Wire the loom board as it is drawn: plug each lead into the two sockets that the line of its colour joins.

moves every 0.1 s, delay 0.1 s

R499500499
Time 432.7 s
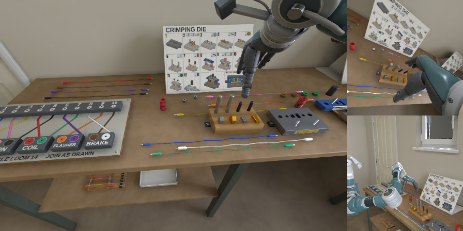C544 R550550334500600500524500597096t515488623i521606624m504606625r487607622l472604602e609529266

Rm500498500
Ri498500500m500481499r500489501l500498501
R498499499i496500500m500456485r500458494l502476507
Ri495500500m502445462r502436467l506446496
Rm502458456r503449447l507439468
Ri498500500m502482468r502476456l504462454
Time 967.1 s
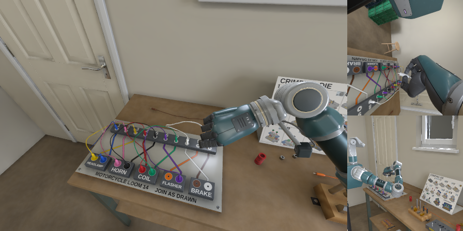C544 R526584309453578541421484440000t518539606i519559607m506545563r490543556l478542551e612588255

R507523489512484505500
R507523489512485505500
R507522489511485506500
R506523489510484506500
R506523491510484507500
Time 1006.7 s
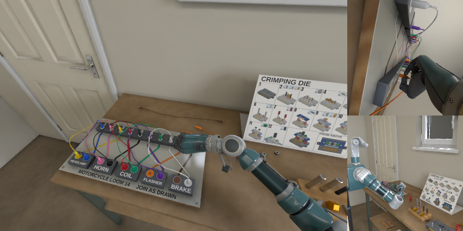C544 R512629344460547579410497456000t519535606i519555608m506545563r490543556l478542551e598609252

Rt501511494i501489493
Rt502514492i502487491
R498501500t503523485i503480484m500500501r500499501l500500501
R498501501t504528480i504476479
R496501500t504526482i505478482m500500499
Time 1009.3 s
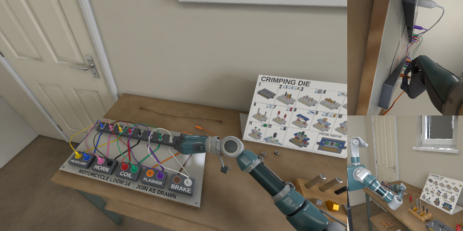C544 R511632345459547578410495456000t517537606i519555609m506545563r490543556l478542551e597611253

R497504498500500499500e502497501
R496500498500500498500e504495502
R496499498500500498500
hold
R497498498
hold
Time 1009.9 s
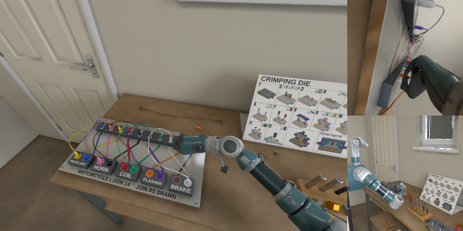C544 R511632344460548578410497457000t517537606i519555609m506545563r490543556l478542551e598609253

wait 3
Rt503515491i503485490
Rt499500500i500499500
R497499498t500499500i500501500
Rt500498500i500502500
Rt500498499i499503500
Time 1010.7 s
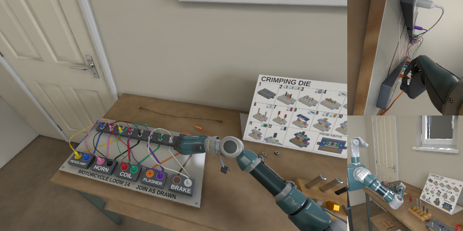C544 R511632344460548578410497456001t517535607i519555609m506545563r490543556l478542551e598610253

Rt500498499i499504500
Rt500493500i499509499m500499504r500498504l500499503
Rt500491500m500498507r500499503
Rt500495500m500498507r500498507l501498506
Rt501500500m500500506r500499504l501499503
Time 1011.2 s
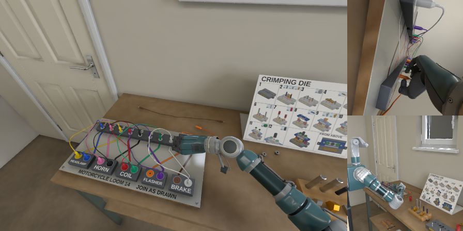C544 R511632344460548578410497456013t517526606i518565608m506543568r490542559l478541553e598610253

Rt500503500m500500505r500500504
Rr500500502l500500502
R501496495m500500502r500500502
R505491487r500500502
R507485483499500499500r500500502l500500502
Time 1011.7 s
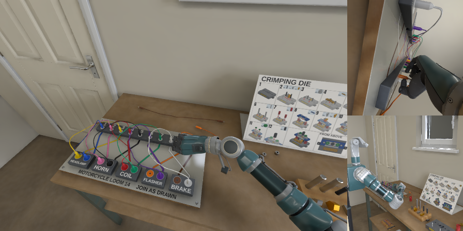C544 R512631343460548578410497456011t517528606i518566608m506543574r490541564l478539558e598609252

R508480485496502499500r500499501
R506475492492505499500r500499501l501500501
R504473498488509498500
R502471503485511498500
R502470506483511499500
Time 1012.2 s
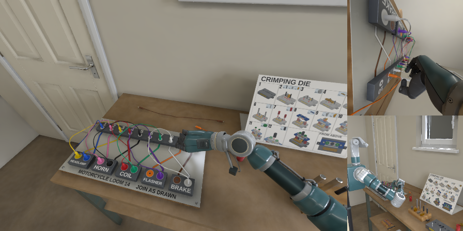C544 R516620339469558575406494466011t517529606i518566608m506543574r490540566l479539559e605602252

R502470507482511500500
R504472508482511501500
R506475510483511502500
R507478512483511502500
R506483512483511503500
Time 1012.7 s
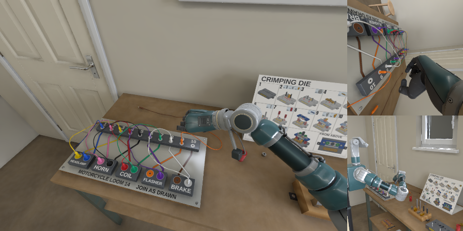C544 R519607343481579559402486488011t517529606i518566608m506543574r490540566l479539559e605592262

R504489509483511503500
R502494506483511504500
R502496505484511505500
R503496506484511506500
R503496506485511506500
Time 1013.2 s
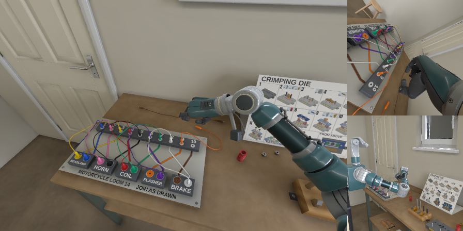C544 R522603346484592536403479513011t517529606i518566608m506543574r490540566l479539559e603587269

R503497506485512507500
R504498506485512507500
R505497507486512508500
R505497507487512508500
R505499507487513508500
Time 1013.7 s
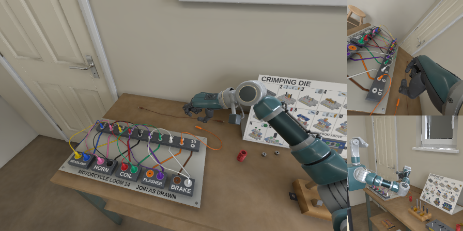C544 R524602349477596515412473539011t517529606i518566608m506543574r490540566l479539559e601586271

R505499507488514509500e502499499
R505499508489514509500
R507500508489515509500
R507501508490515508500
R507501508491516508500
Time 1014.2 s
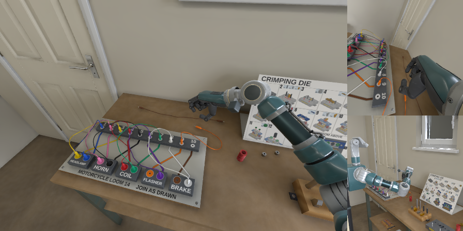C544 R527602353464593502430472565011t517529606i518566608m506543574r490540566l479539559e602586270

R507500508491517508500
R507501507492517507500
R506501507493517506500
R506501507493518505500
R506500507493519505500
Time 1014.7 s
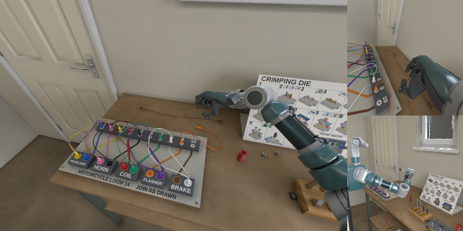C544 R531602357453588501456476586011t517529606i518566608m506543574r490540566l479539559e604587268

R506501507493519504500
R505502506493519504500
R504502506493519503500
R504502505493519503500
R503502505493519502500
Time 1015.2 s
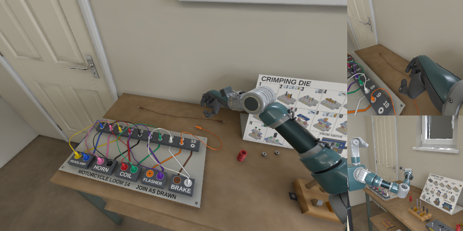C544 R534603361449586507489486598011t517529606i518566608m506543574r490540566l479539559e605587266

R504503505492519502500
R503503505492518502500
R503503504493518502500
R503504503493519502500
R502505503492519503500e493499508
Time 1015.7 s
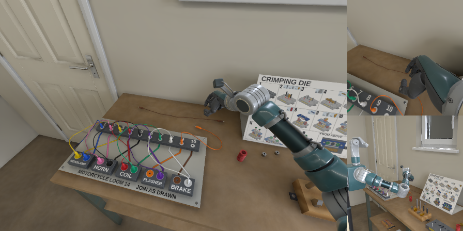C544 R537605364449585513522499597011t517529606i518566608m506543574r490540566l479539559e603588268

R502505504492519503500
R504514506493515502500
R507531509496509501500
R507545509
R504552506500501500500
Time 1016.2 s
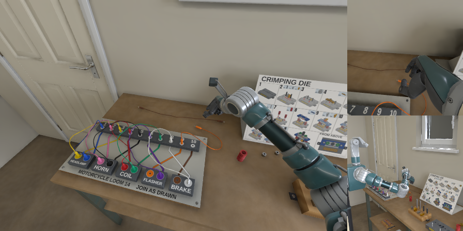C544 R540614368449585517546510588011t517529606i518566608m506543574r490540566l479539559e599590271

R501547501
R499537499e497513493
R499524499
R499515500
R498509499
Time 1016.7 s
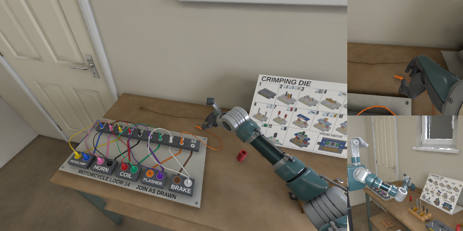C544 R541633369449585517546510588011t517529606i518566608m506543574r490540566l479539559e597598267

hold
hold
hold
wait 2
R496505504
R492512508
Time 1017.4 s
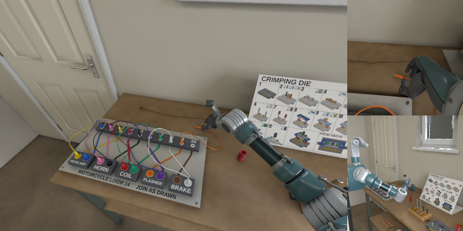C544 R540635369449585517546510588011t517529606i518566608m506543574r490540566l479539559e596599267

R489517510
R489518509500500501500
R492515506
R496511503500500500500
R498508500
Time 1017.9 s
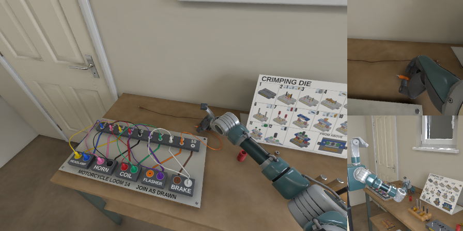C544 R536643373448584517546511588011t517529606i518566608m506543574r490540566l479539559e591602270

R498507499
R498505499
hold
hold
Rt500505500i500495500
hold
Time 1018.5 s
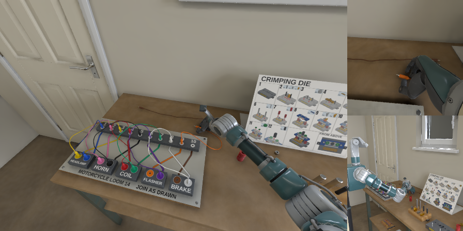C544 R536645374449584517546510588010t517529606i518565608m506543574r490540566l479539559e590603270

Ri500495500
Ri500495500
Rt500501500i500495500
Rt500501500i500495500
Rt500503500i500495500
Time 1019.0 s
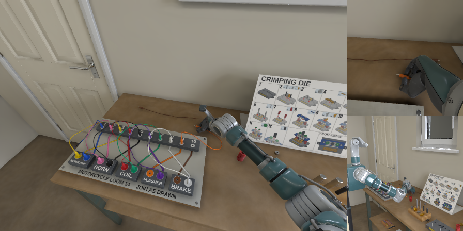C544 R536645374450585517546510588002t517534606i518558608m506543574r490540566l479539559e590603270

Rt500503500i500495500
Rt500500499i500498499
Rt501503498i501496497m500500499r500501499l500500499
Rm500500497r500501498l500500498
Rt501506498i501494497r500500497l500500497
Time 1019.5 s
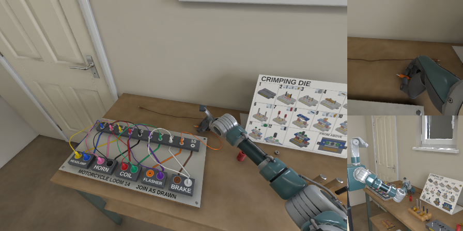C544 R536645374450585517546510588000t517534606i519555608m506543574r490540565l479539559e590603270

R498501499t500507497m500500497r500500497
R498497498i501493497m500500497r500500497l500500498
R498491498t501508496i502492496m500500497r500500497l500501498
R499485499t501509496i502492495m500500497r500501498l500501498
R499482499t501507497i501493496m500500497r500500497l500501498
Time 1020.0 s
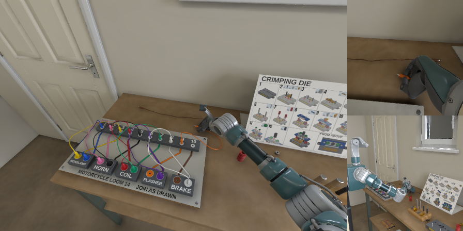C544 R536644373449584517546510588000t517535606i519554609m507543569r490540561l479540555e590602270

R499483499t501506497i500494496m500500497l500501498e504491504
R499487499m500500497r500501497l500501498
R499493499m500501498l500501498
Rm500501498
Rr499501499
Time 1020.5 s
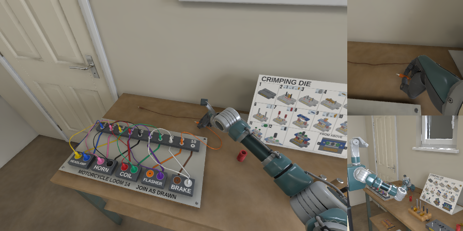C544 R536637373449584517546510588000t517535606i519554609m507544564r490541557l478542552e592599271

hold
R498495499500498499500
R498488498500495496500
R497479496500491493500
R496471494500487490500
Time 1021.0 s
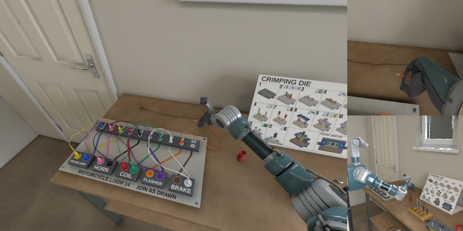C544 R536634373451586514542509590000t517535606i519554609m507545563r490542556l478542551e592598271

R495466493501485488500
R495464493501484487500
R495463493502484487500
R496462493503484487500e506474509
R495462492504484487500e506473508
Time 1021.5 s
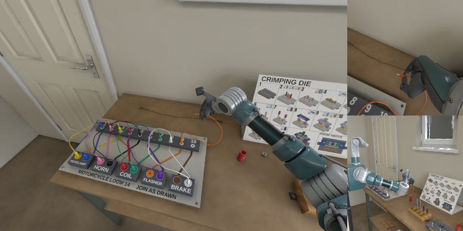C544 R535617369467594505518501598000t517535606i519554609m507545563r490542556l478542551e595588276

R495462492504484488500
R495462491504485488500
R495462491505485488500
R494462490506484488500
R492463489507484489500
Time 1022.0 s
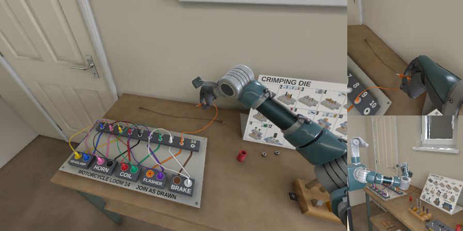C544 R534598366487599507489492599000t517535606i519554609m507545563r490542556l478542551e598575279

R490464488507484490500
R488466486507484490500
R487468485508484490500
R485471484509484490500e505483499
R483474483509484491500
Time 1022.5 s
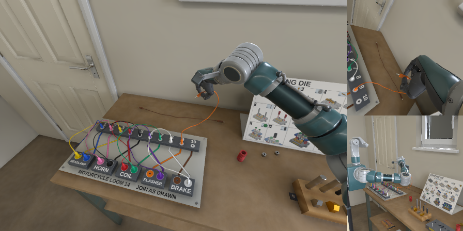C544 R530581360502598518459484590000t517535606i519554609m507545563r490542556l478542551e599566280

R482477482509484492500
R481480482509484493500
R480483481510484493500
R478484480510484494500
R476485479510483494500
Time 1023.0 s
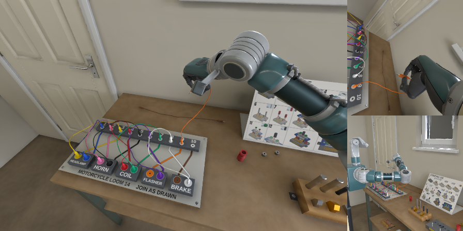C544 R521569352507593536433478571000t517535606i519554609m507545563r490542556l478542551e601560280

R474487478509483494500
R472489476509483495500
R471491476509483496500
R471492476510482497500
R473495476509482497500
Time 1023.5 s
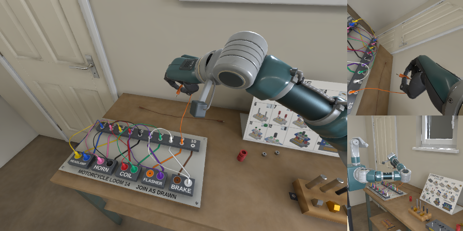C544 R508563342502585553414475543000t517535606i519554609m507545563r490542556l478542551e600558281

R474499476509482497500
R476502477509482497500
R478506478509482498500
R480509480508482498500
R483511482508481498500e505509495
